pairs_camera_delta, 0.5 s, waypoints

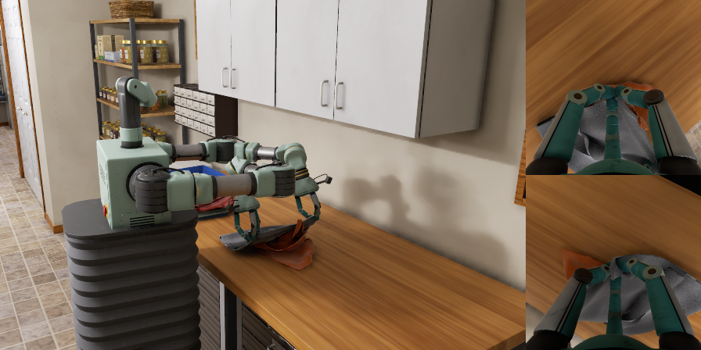R -37 211 1711, 20 98 3, -42 6 91, 7, tips 0 -3 147, 11 8 146, -13 12 146. L 189 154 1797, 31 95 2, 38 -10 -92, 0, tips 0 11 145, 7 -2 143, -3 -4 142. Base. Camera 765, 1 -96 -28

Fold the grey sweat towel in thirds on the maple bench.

R: position x=-1 y=+0 z=-1 rotation rx=-0.2 ry=+0.0 rz=+0.1 grip=+8 thumb thumb_x=+0 thumb_y=+22 thumb_z=-15 index index_x=-25 index_y=-16 index_z=-19 middle middle_x=+24 middle_y=-18 middle_z=-17 | L: position x=+1 y=-1 z=+0 rotation rx=+0.0 ry=-0.1 rz=-0.1 grip=+7 thumb thumb_x=+0 thumb_y=-16 thumb_z=-10 index index_x=-19 index_y=+9 index_z=-13 middle middle_x=+15 middle_y=+11 middle_z=-13 | base forward=-3 left=+15 turn_left=+0.0
